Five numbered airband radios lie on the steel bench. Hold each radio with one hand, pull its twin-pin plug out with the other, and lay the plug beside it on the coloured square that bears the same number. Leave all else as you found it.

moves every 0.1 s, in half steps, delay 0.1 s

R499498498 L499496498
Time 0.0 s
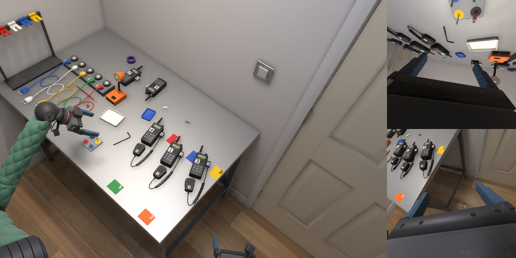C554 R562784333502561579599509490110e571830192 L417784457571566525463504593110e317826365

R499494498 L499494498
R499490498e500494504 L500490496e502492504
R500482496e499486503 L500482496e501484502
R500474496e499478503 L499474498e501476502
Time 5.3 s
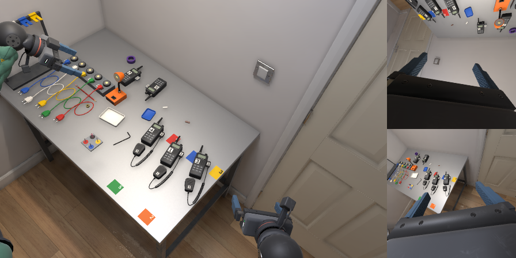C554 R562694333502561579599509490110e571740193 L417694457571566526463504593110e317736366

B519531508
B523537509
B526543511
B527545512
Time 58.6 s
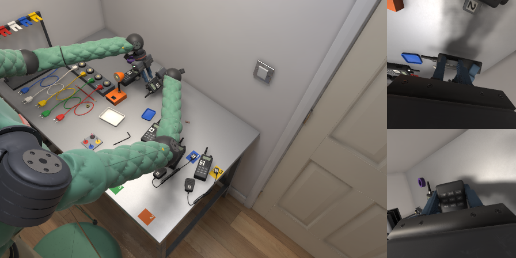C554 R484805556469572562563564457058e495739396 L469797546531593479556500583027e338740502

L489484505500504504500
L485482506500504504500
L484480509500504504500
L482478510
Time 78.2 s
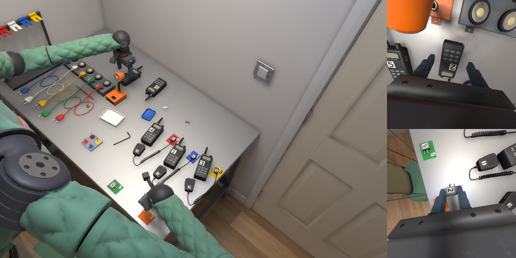C554 R481798377469586540569491572027e548687259 L436799559500600500425500566077e324741499

R503548437502494521500
R501552462503496516500
R500548485502498510500
R496534495
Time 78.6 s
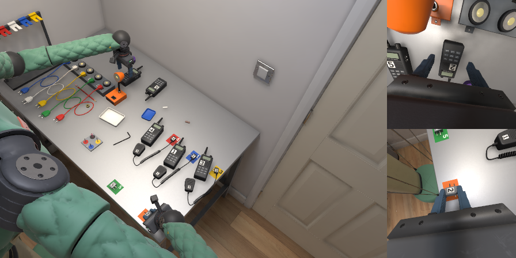C554 R483808363455579542567499574027e547682253 L436799559500600500425500566077e324741499

R495520498500500500515
R495508498500500500500
hold
hold
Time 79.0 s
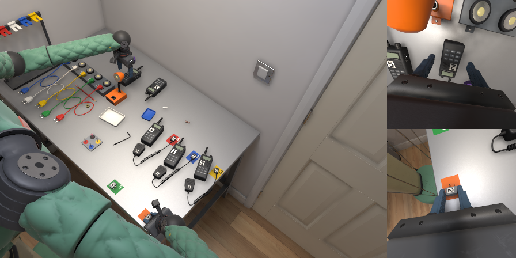C554 R483813362453577542567500575039e548684256 L436799559500600500425500566077e324741499

hold
hold
hold
hold
R494498502 L496498500
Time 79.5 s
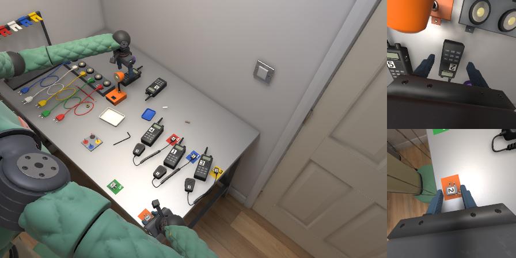C554 R483813362453578542567500575042e548684256 L436799559500600500425500566077e324741499

L496500502
R496498502
L497498499
hold
Re507498510 L497496499
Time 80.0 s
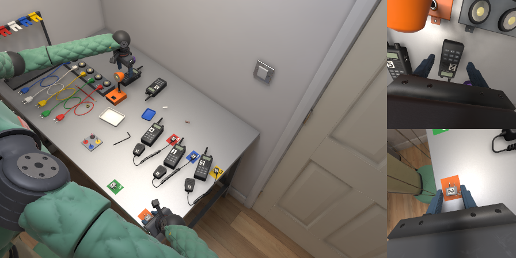C554 R483814363453578542567500575042e548685256 L436799559500600500425500566077e324741499

R496484500 L497488499
R496468502500500500503 L497480497
R498446501 L491466489
R496424500500500500514 L484456479
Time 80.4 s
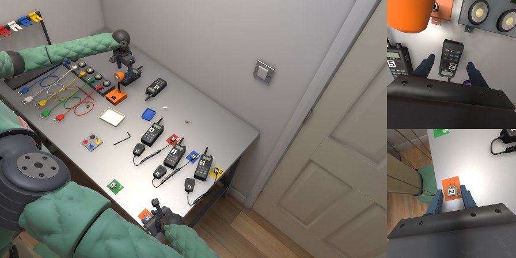C554 R483811363453578542567500575042e548683255 L436797559500600500425500566077e323740499

R497412497 L477460466
R496412500500500500504 L472472455
R496428502 L476484460
R496452502e498480490 L484490474
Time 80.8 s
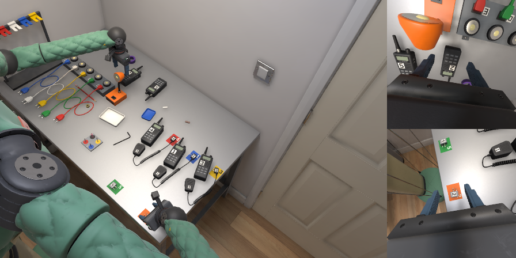C554 R483793362453578542567500574060e545674246 L431790552500600500425500566077e316739499

R499474503e503488503 L492496486
hold
hold
hold
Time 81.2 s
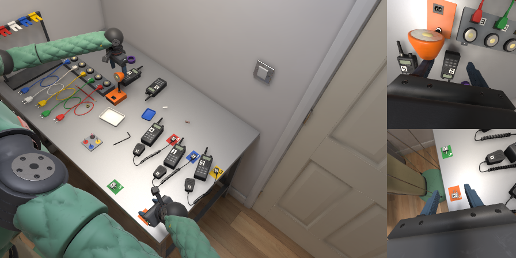C554 R483787363453578542567500574060e544671244 L430789549500600500425500566077e313739499

hold
hold
L507490510
L518474521
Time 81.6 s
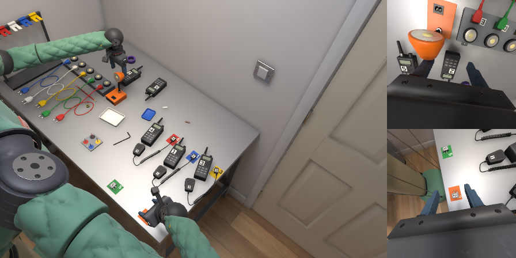C554 R483787363453578542567500574060e544670243 L430789549500600500424500565077e313739498

L518442521e537490519
L510416513e527484521
L503420507
L500442504
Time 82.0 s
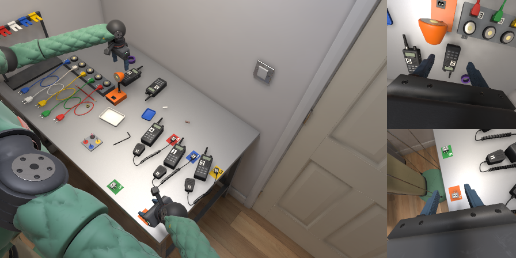C554 R483787363453577542567500574060e544671244 L433777552500600500425500566077e318736502

L498468501
hold
hold
hold
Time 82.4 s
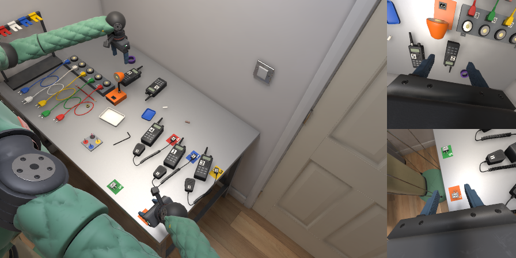C554 R483787363453577542567500574060e544671243 L433770553500600500425500566077e318734504

hold
hold
hold
hold
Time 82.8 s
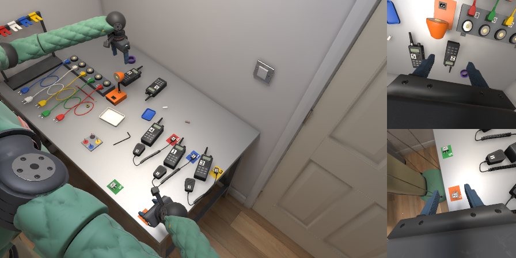C554 R483787363453577542567500574060e544671243 L434770553500600500425500566077e318734504

hold
hold
hold
hold
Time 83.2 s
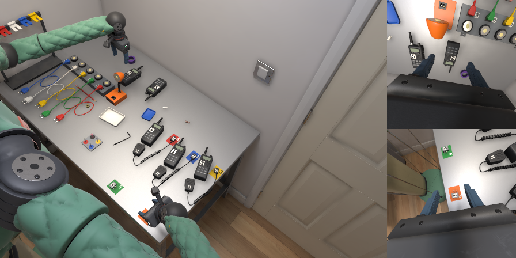C554 R483787363453577542567500574060e544671243 L434770553500600500425500566077e318734504

done
